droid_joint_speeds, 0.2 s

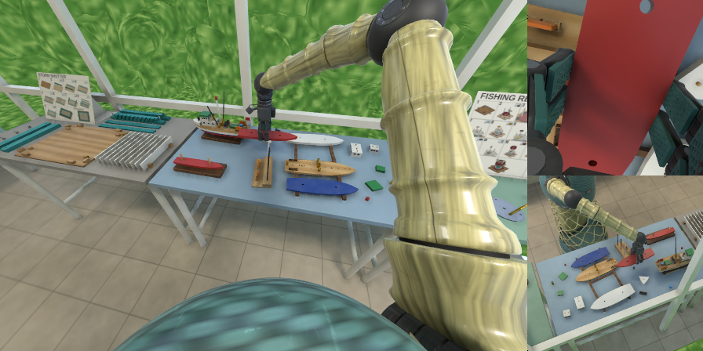R joints 125 15 32 76 -40 -62 -42, 894 -147 934, -1 -1 -100, 95 -31 0, 75. Torso joints 557. Base. Camera 131 -14 1408, 70 -12 -71, -16 -99 0

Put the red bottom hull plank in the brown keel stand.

[-0.02, -0.35, 0.06, -0.09, 0.12, 0.01, 0.25, 0.42, 0.000, 0.000, 0.000, 0.00]
